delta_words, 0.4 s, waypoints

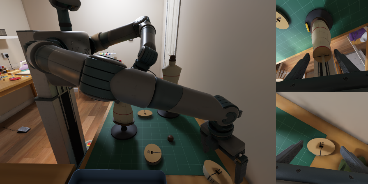R 305 456 365, 27 96 9, 34 0 -94, 128. L -91 308 649, -51 84 20, -37 0 -93, 84. Base. Camera 528, -1 40 92, 100 2 0

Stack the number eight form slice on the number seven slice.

R right 0 tipaway 0 L right 26 up 25 near 3 cw 1 tipright 1 B500500500
